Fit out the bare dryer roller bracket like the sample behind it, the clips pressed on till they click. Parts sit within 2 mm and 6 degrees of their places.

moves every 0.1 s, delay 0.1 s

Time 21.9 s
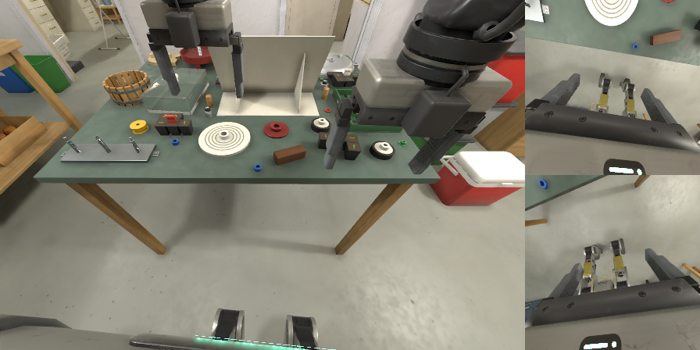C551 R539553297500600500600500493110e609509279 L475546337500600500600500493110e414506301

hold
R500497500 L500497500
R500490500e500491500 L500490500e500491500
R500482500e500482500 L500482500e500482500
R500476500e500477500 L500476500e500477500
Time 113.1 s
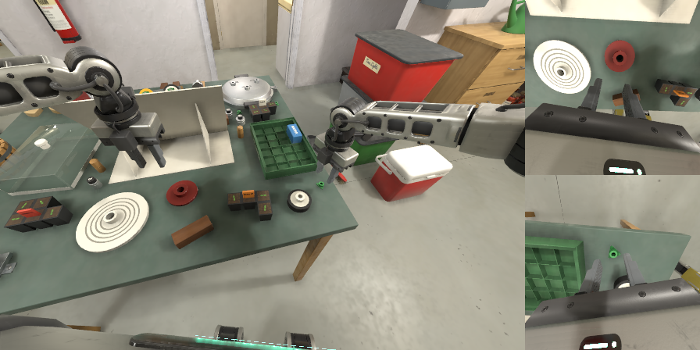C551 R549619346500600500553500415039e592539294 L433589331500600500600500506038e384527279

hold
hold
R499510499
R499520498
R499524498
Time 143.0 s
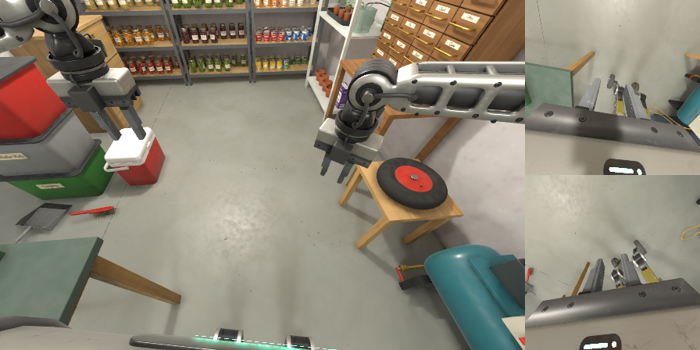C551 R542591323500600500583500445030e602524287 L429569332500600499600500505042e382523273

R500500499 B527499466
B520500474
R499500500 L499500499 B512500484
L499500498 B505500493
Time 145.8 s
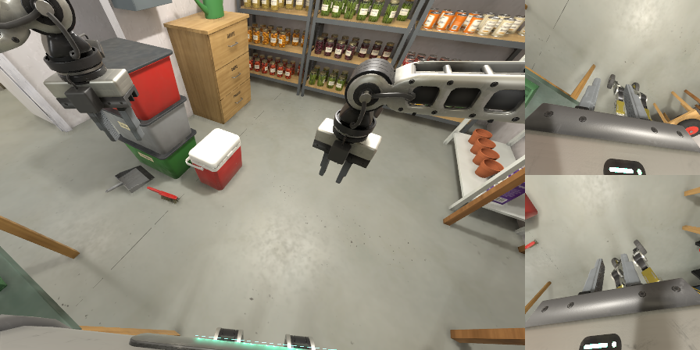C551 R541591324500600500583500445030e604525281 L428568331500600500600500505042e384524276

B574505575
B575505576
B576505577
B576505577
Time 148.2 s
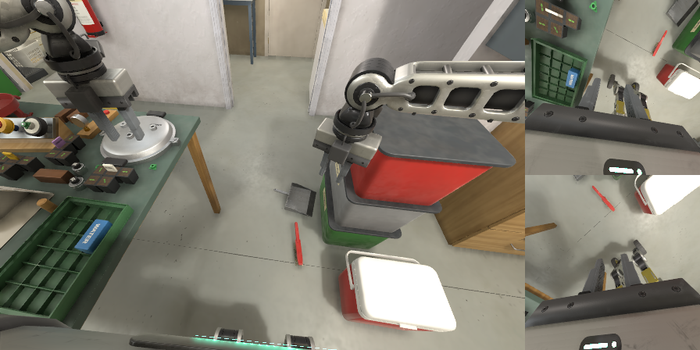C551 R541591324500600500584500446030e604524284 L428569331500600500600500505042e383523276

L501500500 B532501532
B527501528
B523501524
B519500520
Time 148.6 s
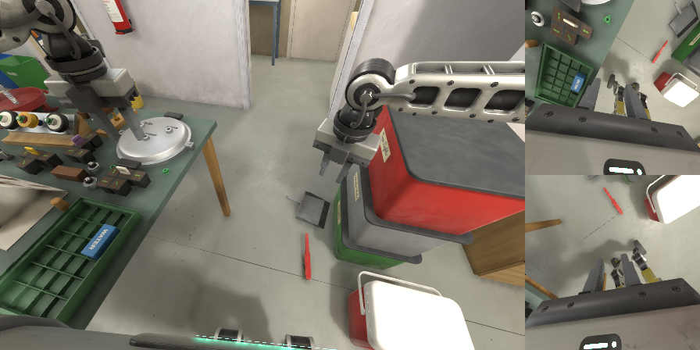C551 R541591323500600500584500446030e604525285 L428569331500600500600500505042e383524276

R501500500500501500500 B516500515
L501500500 B511500511
B507500507
R500499499
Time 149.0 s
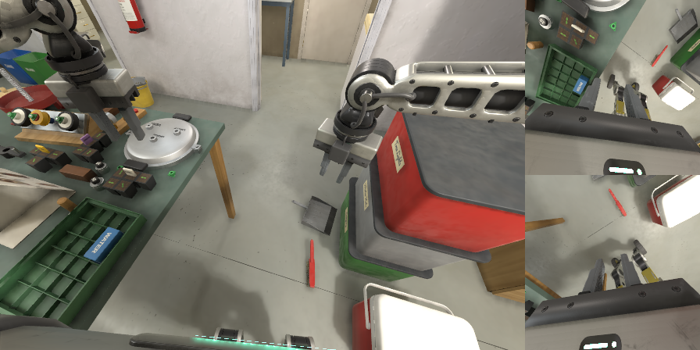C551 R542591323500600499583500445030e603525287 L429569332500600500600500505042e383523277

hold
hold
hold
hold
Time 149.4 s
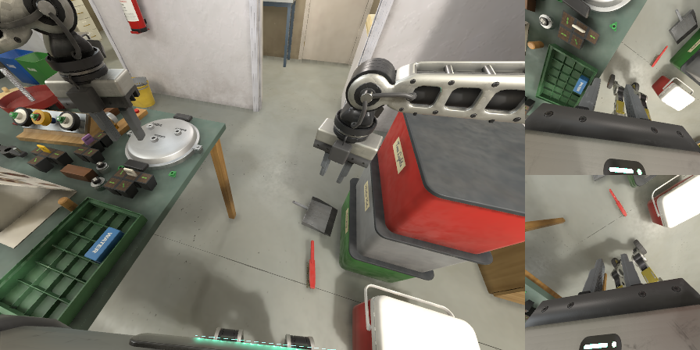C551 R542591323500600500583500445030e603525288 L429569332500600500600500505042e383524277

hold
B502500505
B506500514
B510500524
L499501501 B514500534
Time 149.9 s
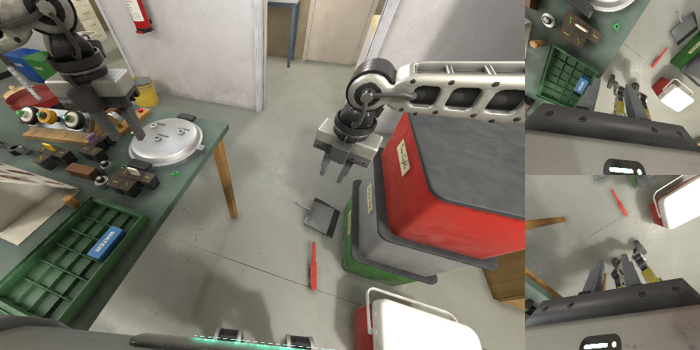C551 R542591324500600500583500445030e604525286 L429569332500600500600500505042e383524278

L499500500 B518501543
R499500500 B522501551
B525501559
R499500501 L499501500 B527502566
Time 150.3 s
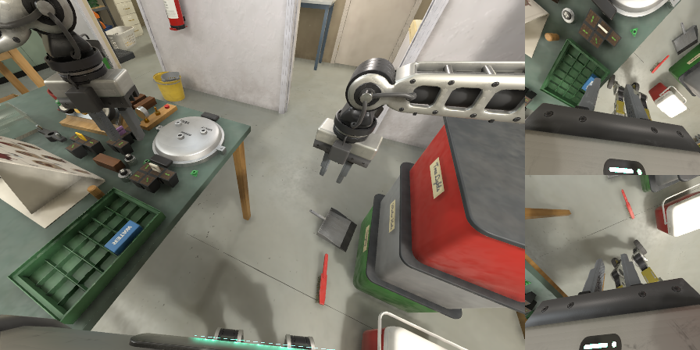C551 R541591324500600500583500445030e604525284 L428569332500600500600500505042e384524278

B529502571
B531502575
B533502578
B534503580
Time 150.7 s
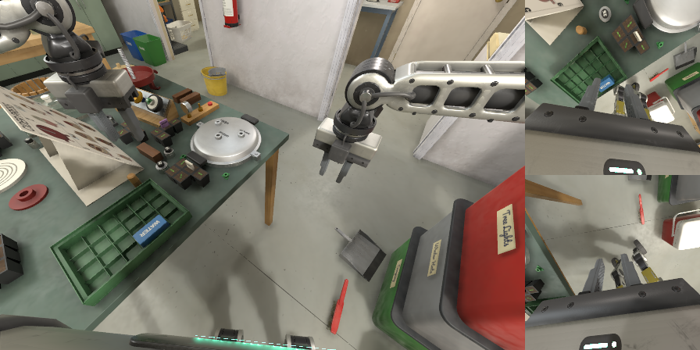C551 R541591324500600500583500445030e605524283 L428569331500600500600500505042e384524278

B534503581
R499500500 B534503581
B533502579
B531502576
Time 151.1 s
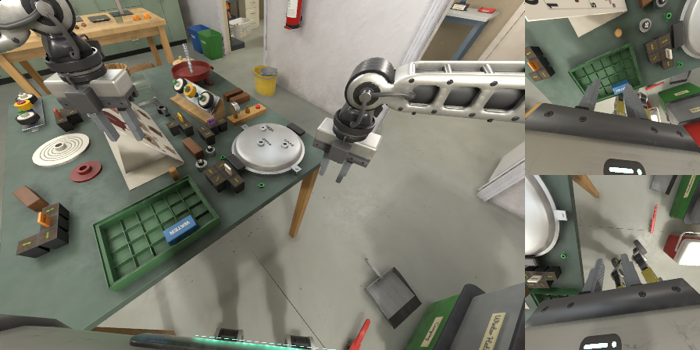C551 R541591324500600500583500445030e605524283 L428569331500600500600500505042e384524278

B529502571
B527502566
B525501560
B522501552
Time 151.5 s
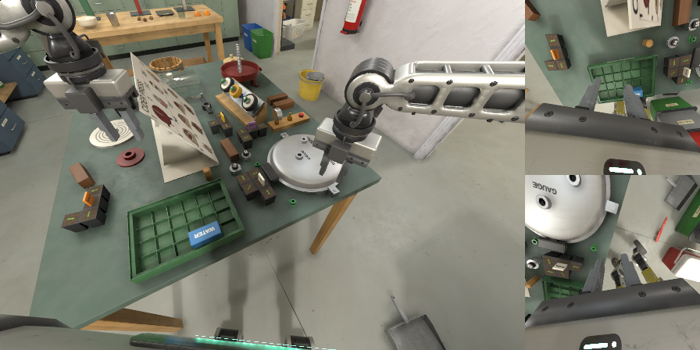C551 R541591324500600499583500445030e604525284 L428569331500600500600500505042e384524278

B518501543
R501500499 B514501534
L501499500 B510500525
B507500516
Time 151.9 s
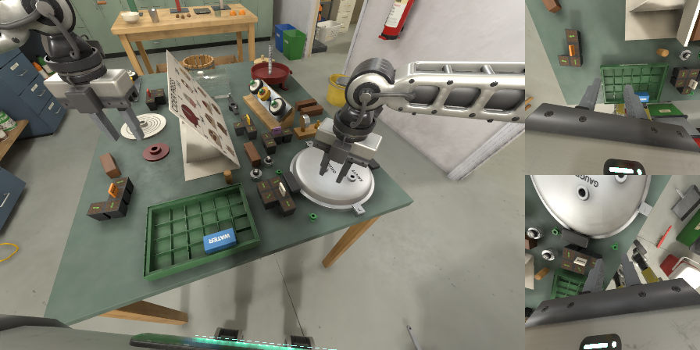C551 R541591324500600500583500445030e604525286 L428569331500600500600500505042e383524277

hold
L501500500
hold
hold
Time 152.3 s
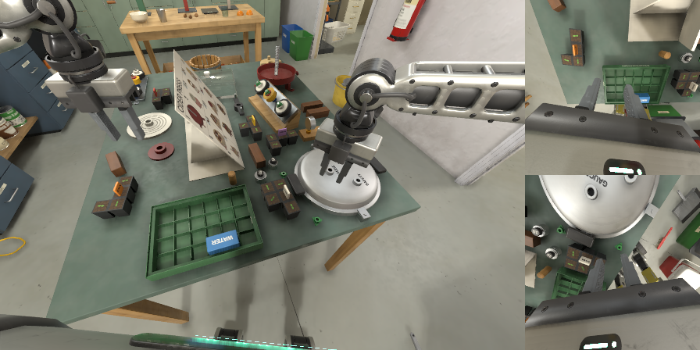C551 R541591324500600500583500445030e603525288 L429569332500600500600500505042e383524277

hold
R499500501500501500500 Le500505500
R498501503500504500500
R495503507500509500500
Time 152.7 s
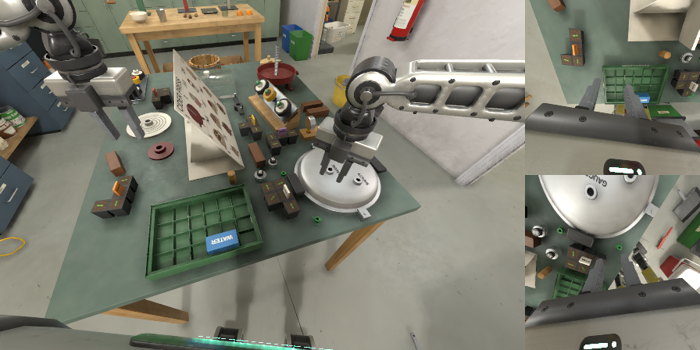C551 R541590324500600500583500444030e603524288 L429568332500600500600500505042e383523277

R492504511500514500500
R491507513500517500500
R491507514500518500500
R491506515500518500500
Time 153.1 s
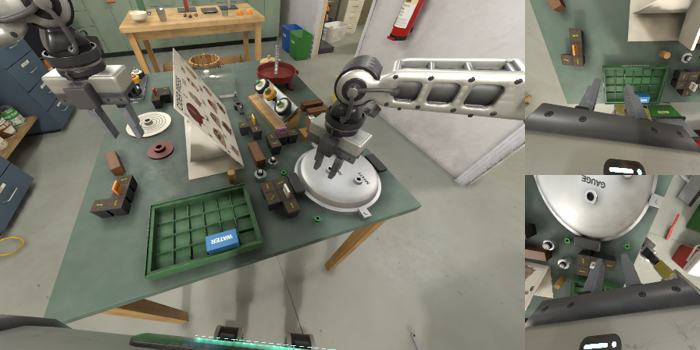C551 R538592328500600499569500427030e599525291 L429567332500600500600500505042e383523277

R490506515500518500500
R490506514501518500500
R491506513501518500500
R491506514500518500500
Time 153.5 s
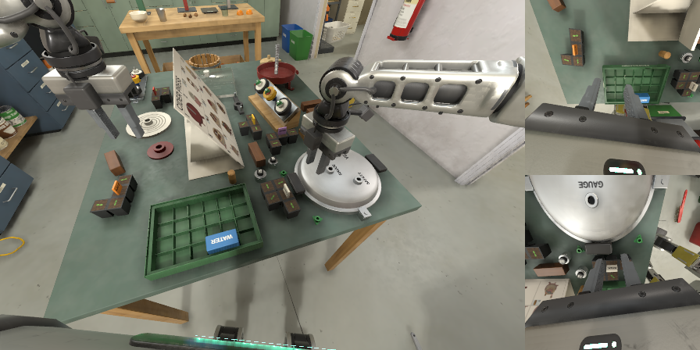C551 R534595335500600500547500412030e593527294 L429567332500600500600500505042e383523277

R490506514500518500500
R490506514500518500500
R490507514501518500500
R490507515501518500500
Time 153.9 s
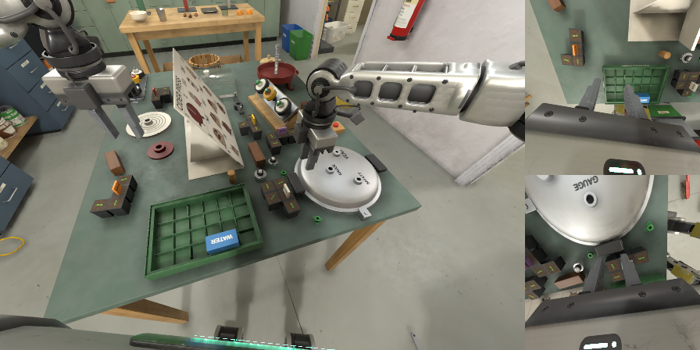C551 R530597341500600499521499402030e587529298 L429567332500600500600500505042e383523277

R491506514500518500500
R491506514500518500500
R490506514500518500500
R490506514500517500500
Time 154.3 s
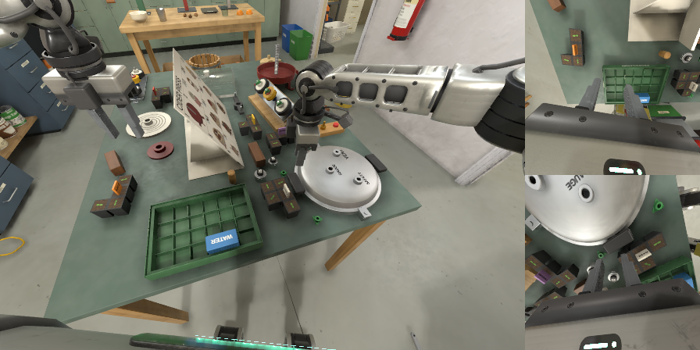C551 R525600347500600500494500400030e580531300 L429567332500600500600500505042e383523277

R491507514501517500500
R491508514501518500500
R491511513500518500500
R491513512500518500500
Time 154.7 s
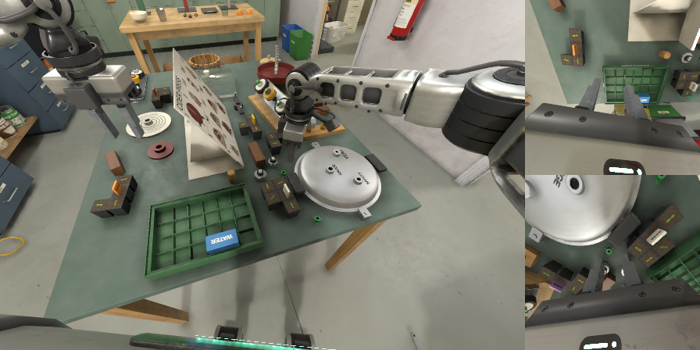C551 R521603353500600500468500405030e572534302 L429567332500600500600500505042e383523277

R493518510501517500500
R495522508501515500500
R497522505500511500500
R499518502500506500500
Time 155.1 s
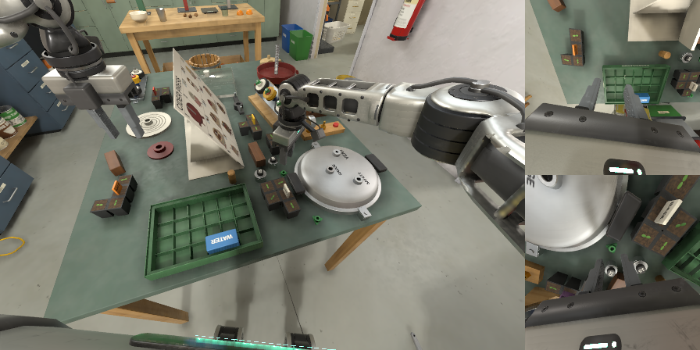C551 R518612357500600500446500416030e564539303 L429567332500600500600500505042e383523277

R500510500
R500503500
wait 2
R500500500
hold
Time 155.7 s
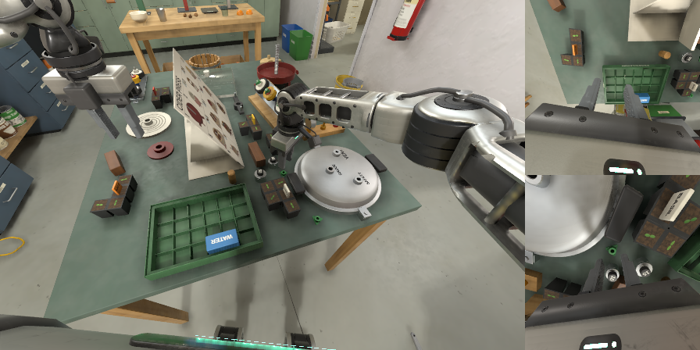C551 R518615357500600500443500418030e562541303 L429567332500600500600500505042e383523277

hold
R500509500
R500518500
R500523500
R500523500
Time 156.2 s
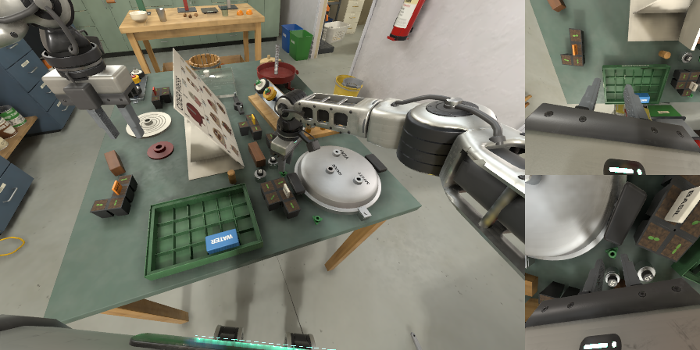C551 R518620357500600500443500418030e561544303 L429567332500600500600500505042e383523277

R500521500
R500516500
R500509500
hold
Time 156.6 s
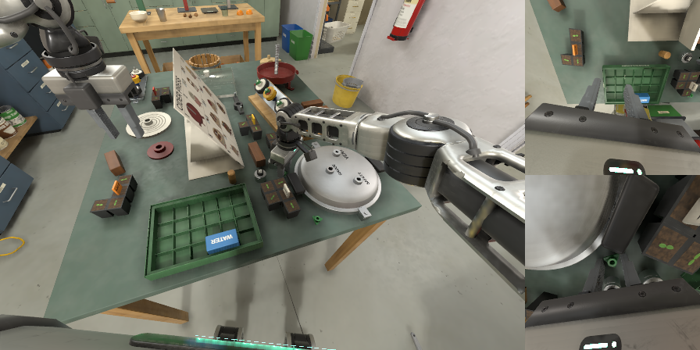C551 R518628357500600500443500418030e558549302 L429567332500600500600500505042e383523277

hold
R500499500500500500469
hold
R500500500
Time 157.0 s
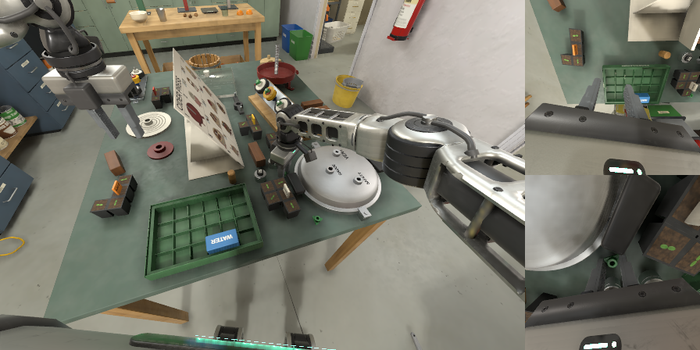C551 R518628357500600500443500418016e558549301 L429567332500600500600500505042e383523277

hold
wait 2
R500485500 L513504498500501500493
R500469500 L527509496
R501455501 L541513493500502500500
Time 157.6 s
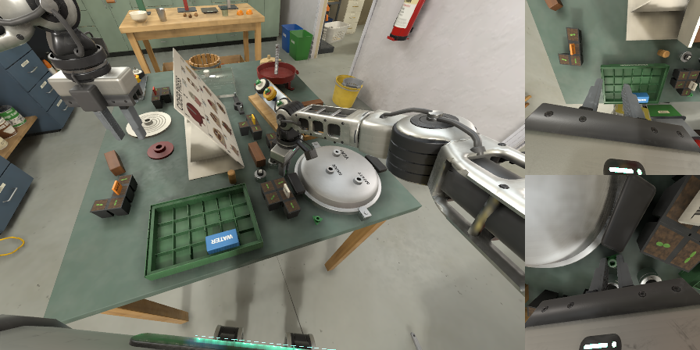C551 R518624357500600500443500418015e559548302 L432568331500600500600500505035e384523278

R503449499 L548515492500503500500
R513450494e526467501 L551516492500503500500
R526458488 L552517491500503500500
R539473483 L552517491500503499500e529500527
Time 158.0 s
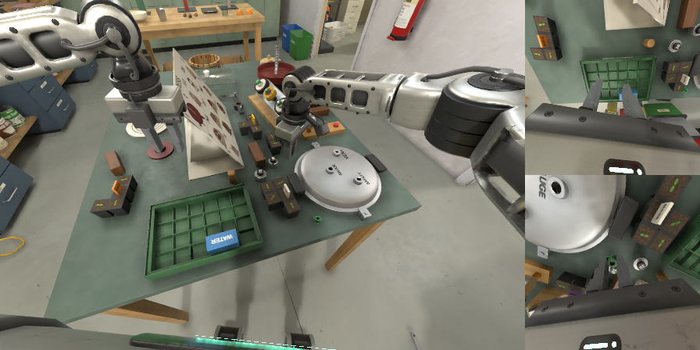C551 R522604355500600501443501418015e567535303 L453575328499600500600501501035e391524288

R548487480 L552517491500503499500
R552494478 L551516492500503500500
R552494478 L551517492500503500500
R552494478 L552516492500503499500
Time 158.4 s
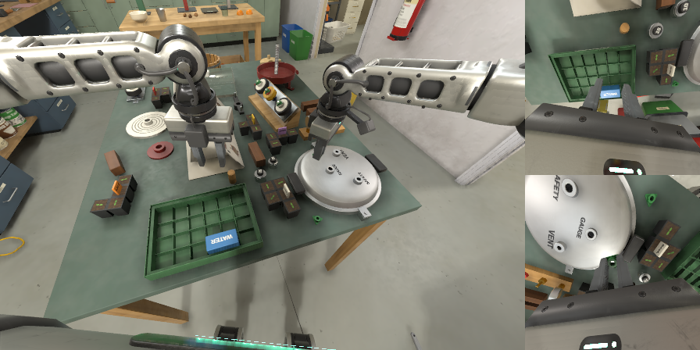C551 R542597347500600501443500418015e589529297 L475582324499600500600501496035e405525300

R552495477 L552516491500503499500
R552495477 L551517491500503500500
R552494478 L551517491501503500500
R551494478 L552516491501503499500
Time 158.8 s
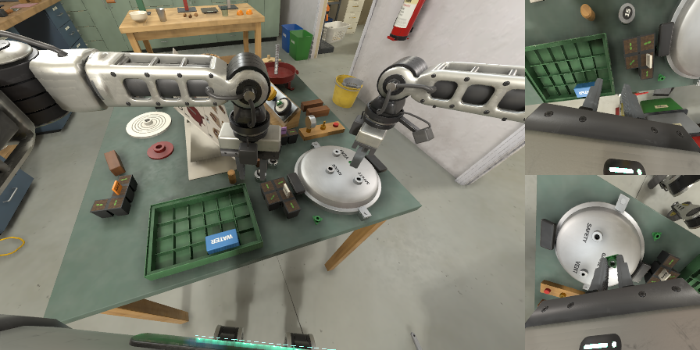C551 R565595337500600500443500418015e608527284 L497590321499600499600501492035e424529309

R551494478 L551516492500503499500
R552494478e525495462 L551517492500503500500
R552494478 L551517492500503500500
R551494478 L551518491500503499500
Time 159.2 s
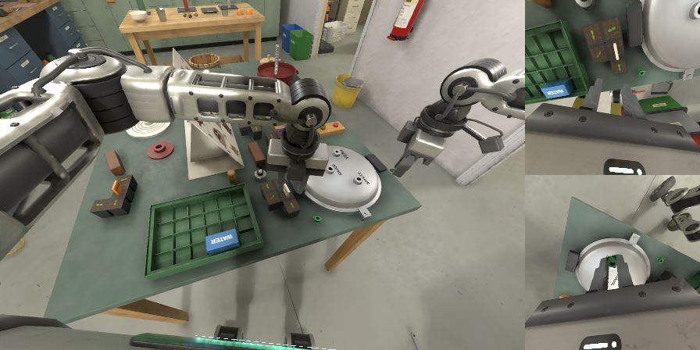C551 R587592328500600500443500418015e621526267 L520597317499600500599501487035e446534312

R550494479 L548521492500503499500
R541495483 L537530494
R530496487 L525537496501502499500
R516498493 L512533499
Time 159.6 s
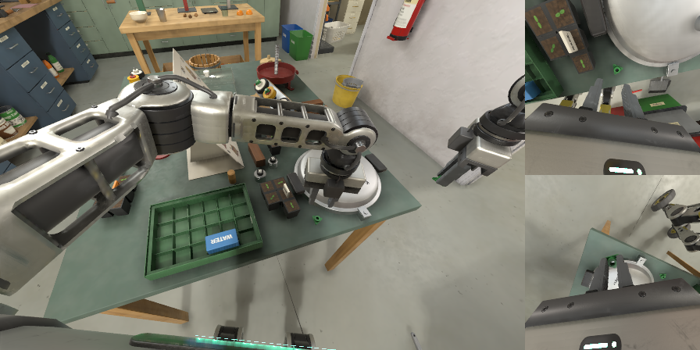C551 R607590320500600500443500418015e627527252 L538608314500600499599500484035e466540309

L503523500
L499511500500500500500
L499503501
hold
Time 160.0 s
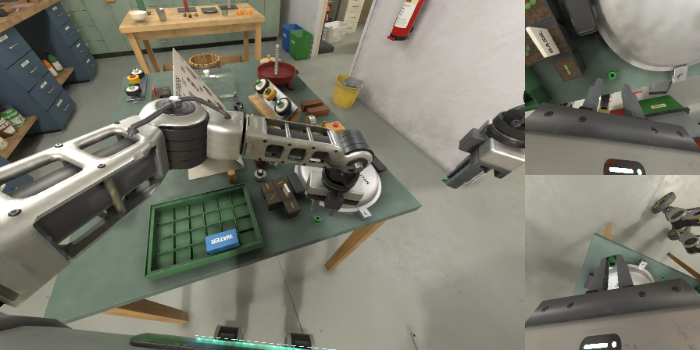C551 R609589319500600500443500418015e629527249 L540616314500600500599500483035e470545306

L500500500
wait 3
L500508501
L500517501
L500521501
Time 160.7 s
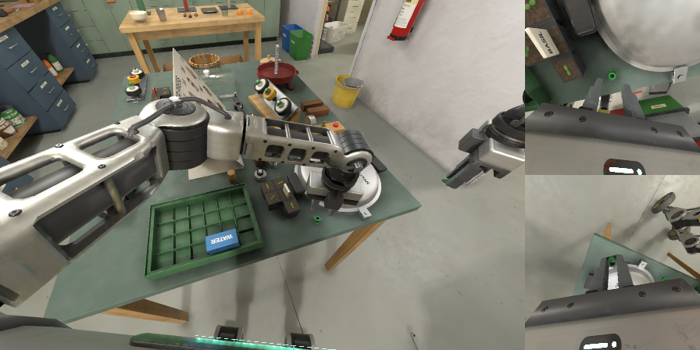C551 R609589319500600500443500418015e628527249 L540617314500600500599500483035e470546306

L500521501
L500519500
L500515500
L500508500
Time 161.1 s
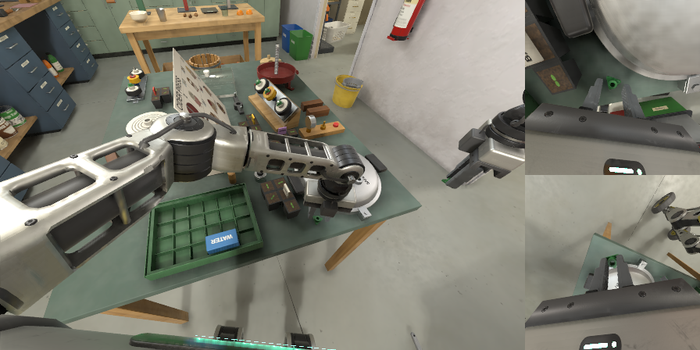C551 R609589319500600500443500418015e628527249 L540626314500600500599500483035e472551304

hold
hold
L500500500500500500465
hold
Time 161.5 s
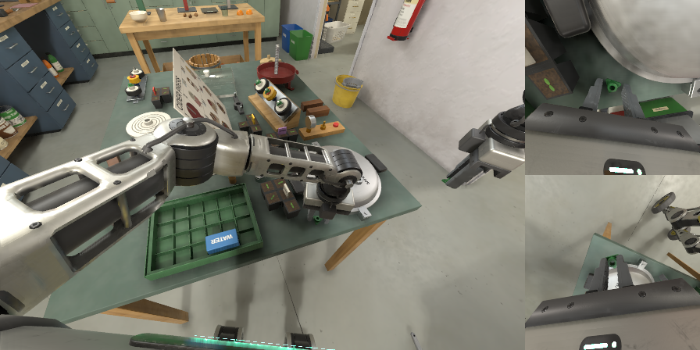C551 R609589319500600500443500418015e628527249 L540628314500600500599500483035e472552304

hold
hold
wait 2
L500487500
L500473500
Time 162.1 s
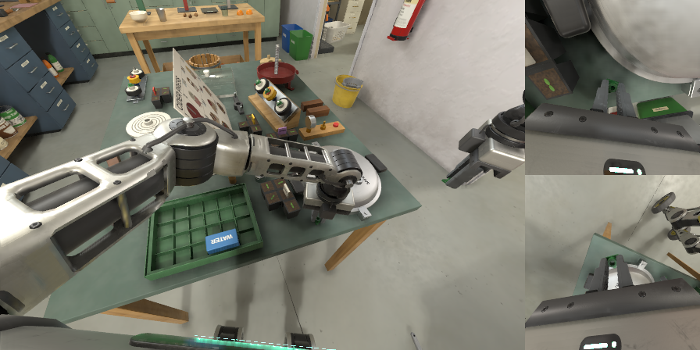C551 R609589319500600500443500418015e628527249 L540628314500600500599500483015e472552304

L500460500
L498454500500499500500
L490453501500496500500
R499500500500499500500 L479459502500492500500
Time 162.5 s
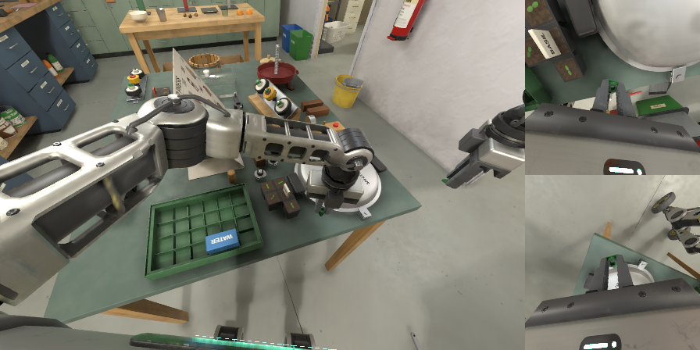C551 R609589319500600500443500418015e628527249 L540613314500600500599500483015e469543307

R492500500500496500500 L467472504500488500500
R484500500500492500500 L459485504499484500500
R476500500500487500500 L455491504499483501500
R470500499500484500500 L454493505500483501500
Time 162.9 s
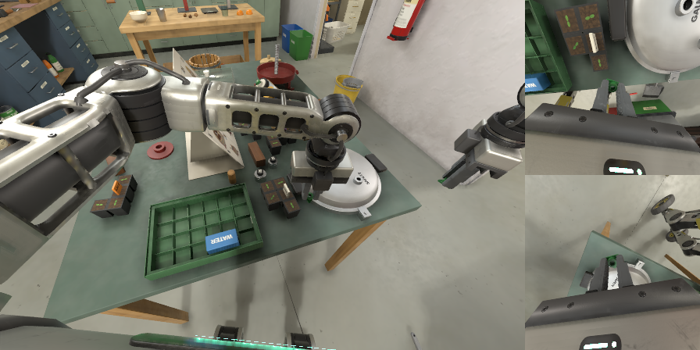C551 R606590319500600500448500414015e628527250 L527600316501600500600499500015e455536311

R468500499500483500500 L454493505500483500500
R467499499500483500500 L454493505499482500500
R467500499500483500500 L455493505499482500500
R468500499500483500500e494496515 L455493504500483501500
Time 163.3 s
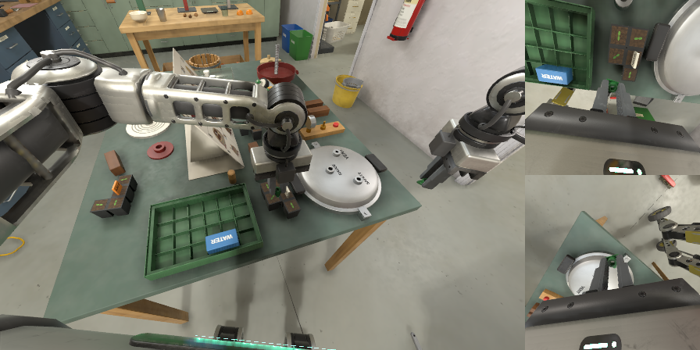C551 R593589318500600500471500404015e627527255 L507597317501600500596499526015e435534311

R468500500500483501500e493494516 L455493504500483501500
R468500500500483501500 L454493504500483500500
R467500499500483500500 L454493505500482500500
R467500499500483500500 L455493505500482501500
